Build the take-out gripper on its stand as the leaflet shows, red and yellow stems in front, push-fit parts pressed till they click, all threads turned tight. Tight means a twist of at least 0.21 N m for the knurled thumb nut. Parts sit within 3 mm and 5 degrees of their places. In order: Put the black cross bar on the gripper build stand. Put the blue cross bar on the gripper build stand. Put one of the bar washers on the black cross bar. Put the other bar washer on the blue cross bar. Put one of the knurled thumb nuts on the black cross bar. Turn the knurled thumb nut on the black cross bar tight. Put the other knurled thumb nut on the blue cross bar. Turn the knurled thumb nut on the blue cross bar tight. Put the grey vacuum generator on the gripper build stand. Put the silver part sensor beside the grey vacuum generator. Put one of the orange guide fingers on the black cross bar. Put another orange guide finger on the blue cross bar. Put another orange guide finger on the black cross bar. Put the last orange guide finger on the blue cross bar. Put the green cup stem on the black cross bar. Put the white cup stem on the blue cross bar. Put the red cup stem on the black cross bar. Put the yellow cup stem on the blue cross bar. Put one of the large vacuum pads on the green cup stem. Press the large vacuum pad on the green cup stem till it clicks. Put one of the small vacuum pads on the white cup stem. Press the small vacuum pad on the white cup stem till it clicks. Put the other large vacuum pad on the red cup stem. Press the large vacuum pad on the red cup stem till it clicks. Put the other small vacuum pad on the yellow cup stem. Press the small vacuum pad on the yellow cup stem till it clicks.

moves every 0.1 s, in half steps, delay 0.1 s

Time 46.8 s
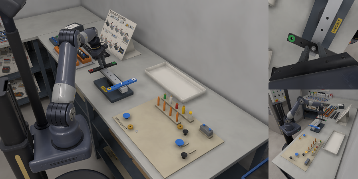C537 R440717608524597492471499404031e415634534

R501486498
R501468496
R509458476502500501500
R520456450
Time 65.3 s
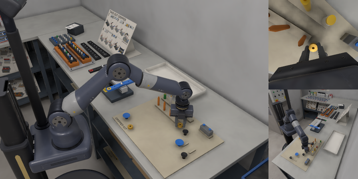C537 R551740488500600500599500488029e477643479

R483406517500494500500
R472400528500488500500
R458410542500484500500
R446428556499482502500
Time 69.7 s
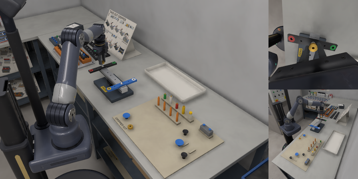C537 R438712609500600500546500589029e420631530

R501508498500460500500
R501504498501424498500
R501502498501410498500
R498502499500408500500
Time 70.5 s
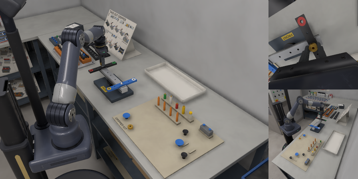C537 R438715609500600500448500585029e420631530

R499502497499562502500
R501502498500588500500
R499502497500594500500
R499504497500594500500
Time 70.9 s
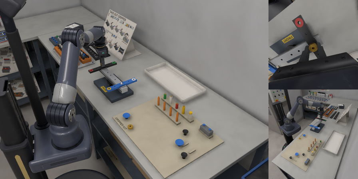C537 R438715609500600500464500593029e420631531

R499506497499594502500
R499504497499594502500
R499504497500594500500
R499504497500594500500
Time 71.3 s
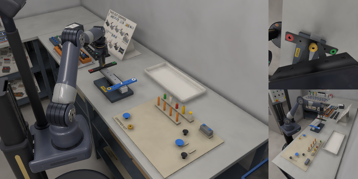C537 R438715609500600500535500594029e420632531

R499504497499592502500
R499502497499592502500
R499502497500592500500
R499502497501592503500
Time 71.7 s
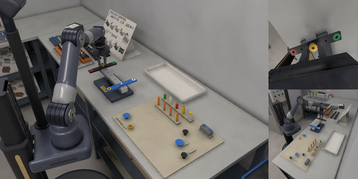C537 R438716609501600500592499540029e420632531

R499502497501592503500
R499504497499594502500
R499502497499594502500
R499502497499594502500
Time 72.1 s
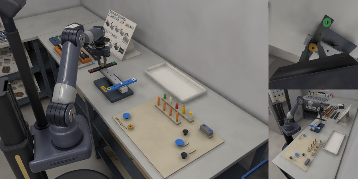C537 R438716609501600500596499470029e420631531

R499502497499594502500
R499504497501594503500
R499504497502594501500
R499504497499592502500
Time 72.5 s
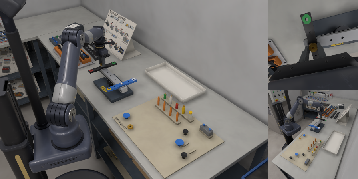C537 R438716609501600500553500415029e420632531

R499502497499592502500
R499502497502594501500
R499502497502594501500
R499502497499594502500
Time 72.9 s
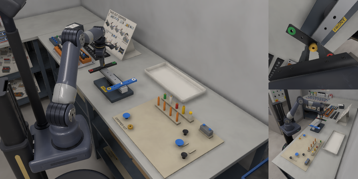C537 R438716609501600500484500401029e420631531

R499502497499594502500
R499502497500594500500
R499502497500594500500
R499504497501594503500
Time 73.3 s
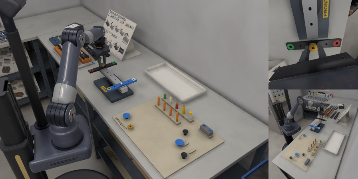C537 R438716609501600500423500436029e420632531

R499502497501592503500
R499502497500580500500
R499502497500542500500
hold
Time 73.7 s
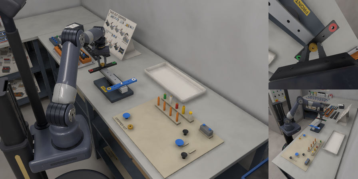C537 R438716609501600500400501497029e420631531

hold
R499504497499498502510
R499504497499498502509
R501500498500500500500
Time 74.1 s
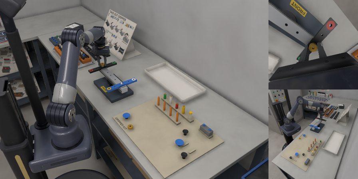C537 R438716609500600500400500503034e420632531

hold
R501498498500496500500
R499498497500464500500
R499498497501424498500
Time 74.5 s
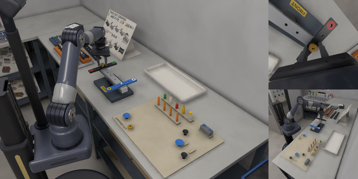C537 R438716609500600500400500502038e420632531

R499498497501402498500
R501500498500396500500
R501500498500396500500
R501498498500398500500
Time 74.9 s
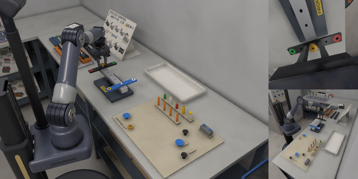C537 R438716609500600500421500439038e420632531

R499498497500398500500
R499498497500400500500
R499498497500398500500
R501498498500398500500
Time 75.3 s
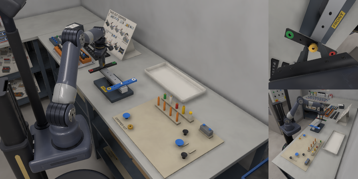C537 R438716609500600500487500401038e420632531

R501500498500398500500
R501500498501400498500
R499498497503398499500
R499498497500398500500
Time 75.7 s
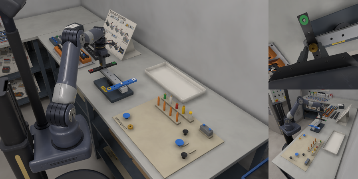C537 R438716609501600500560500420038e420632531

R501498498500398500500
R501498498500398500500
R499498497500398500500
R499500497501400498500
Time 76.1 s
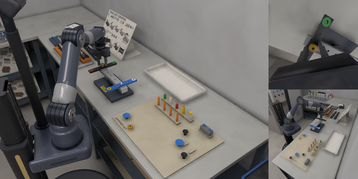C537 R438716609500600500599500487038e420632531

R499500497501396498500
R501498498500398500500
R501498498500398500500
R501498498501398498500
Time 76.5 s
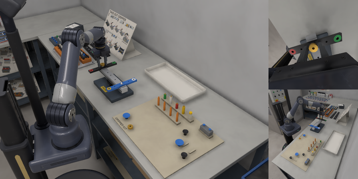C537 R438716609500600500580500560038e420632531

R499498497501398498500
R499498497500398500500
R499498497500398500500
R501498498500400500500
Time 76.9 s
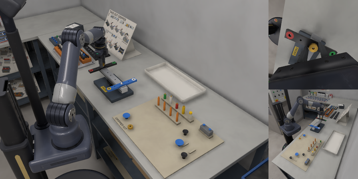C537 R438716609500600500514500599038e420632531

R501498498501398498500
R501500498501398498500
R499498497500398500500
R499498497500402500500
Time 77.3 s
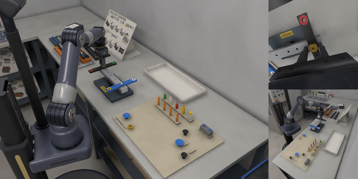C537 R438716609501600500440501580038e420632531

R499498497502434501500
R499498497502476501500
R501498498500496500500
hold
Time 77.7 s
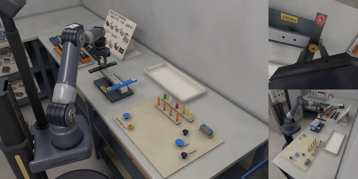C537 R438716609500600500410500543038e420631531

R501500498500500500462
hold
hold
hold
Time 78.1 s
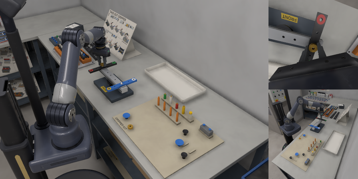C537 R438716609500600500409500542028e420632531

R499498497500504500500
R499498497500536500500
R499498497500576500500
R501498498500596500500
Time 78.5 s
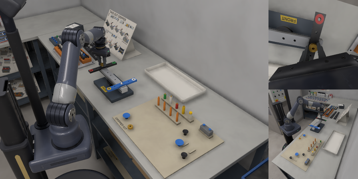C537 R438716609500600500415500553027e420632531

R501498498500602500500
R501498498500604500500
R499498497499602502500
R499498497499604502500
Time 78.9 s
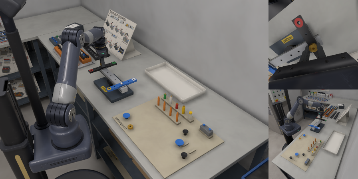C537 R438716609501600500474500596027e420632531

R499498497500604500500
R499498497500600500500
R499498497501602503500
R499498497501602503500
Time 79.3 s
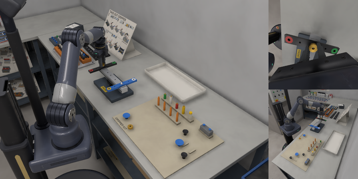C537 R438716609501600500550500587027e420632531

R499498497499604502500
R499498497500602500500
R499498497500602500500
R499498497499604502500
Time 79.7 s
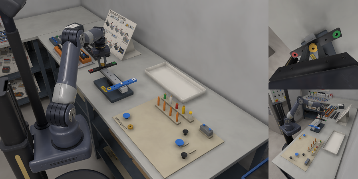C537 R438716609501600500596499527027e420632531

R499498497501602503500
R499498497501604503500
R499498497501602503500
R499500497501602503500
